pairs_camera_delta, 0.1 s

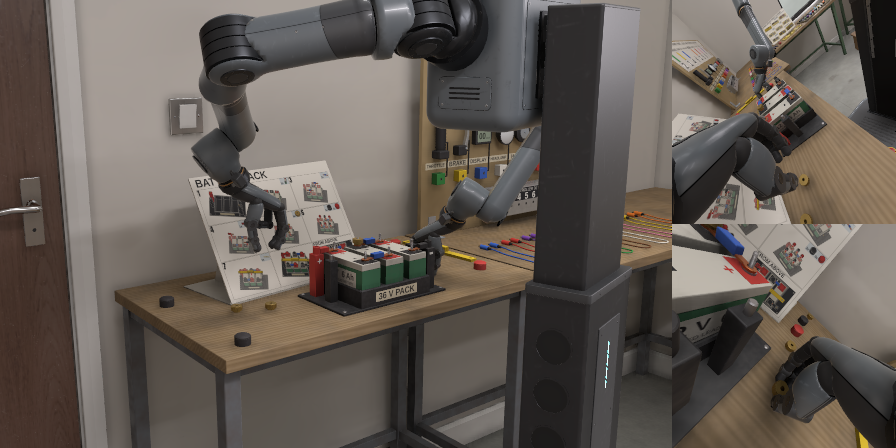R 225 111 1899, 1 98 22, -72 -14 68, 17, tips 16 29 124, 25 63 125, 6 61 124, -13 57 121. L -143 40 1580, 0 98 22, -80 13 -58, 25, tips 16 -26 124, 25 -68 124, 6 -67 124, -13 -40 67. Base. Camera 538, 0 -98 -22

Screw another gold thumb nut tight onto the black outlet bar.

R: position x=+1 y=+1 z=+0 rotation rx=-0.1 ry=+0.0 rz=-0.2 grip=-16 thumb thumb_x=+2 thumb_y=+15 thumb_z=-4 index index_x=-1 index_y=-7 index_z=-3 middle middle_x=+0 middle_y=-4 middle_z=-1 ring ring_x=+0 ring_y=+0 ring_z=+0 | L: position x=+0 y=+0 z=+0 grip=+1 thumb thumb_x=+1 thumb_y=+1 thumb_z=+0 index index_x=+0 index_y=+0 index_z=+0 middle middle_x=+0 middle_y=+0 middle_z=+0 ring ring_x=+0 ring_y=+0 ring_z=+0 | base forward=+0 left=+0 turn_left=+0.0
